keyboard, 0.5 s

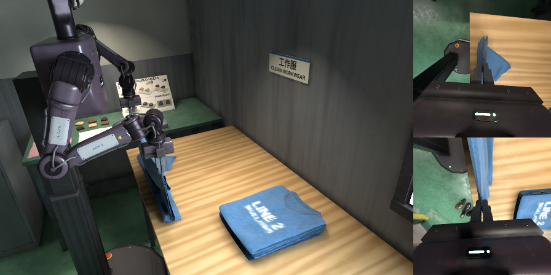R -213 589 943, -1 100 0, 92 0 38, 3. L -452 589 1512, -1 100 0, 92 1 38, 3. Base. Camera 842, -3 44 90, 100 6 0

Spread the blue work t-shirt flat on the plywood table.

R> d1 f2 x2 L> x2
